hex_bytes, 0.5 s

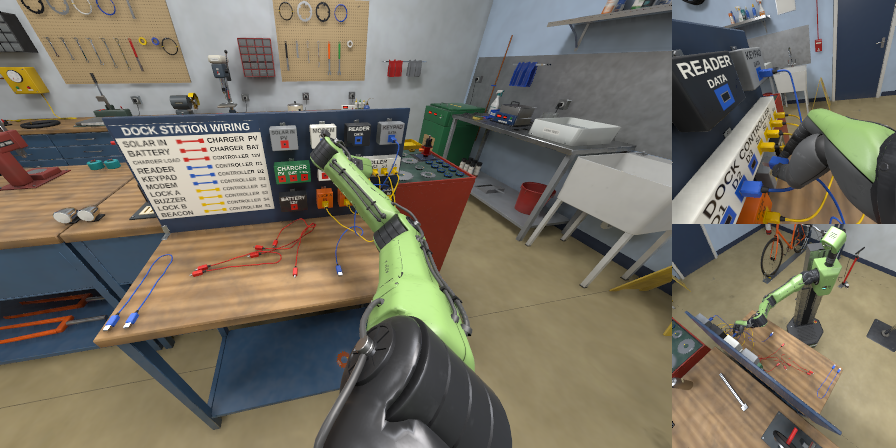R 74 318 738, -2 72 70, 100 -4 8, 1, tips 18 37 124, 15 61 125, 7 45 63, -10 44 56. Base. Head -60 36. Camera 546, 0 58 81, 100 0 0

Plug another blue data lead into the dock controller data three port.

81181689184C7CA830FF57E77858797E585886880180C7F1800800800800800800800800
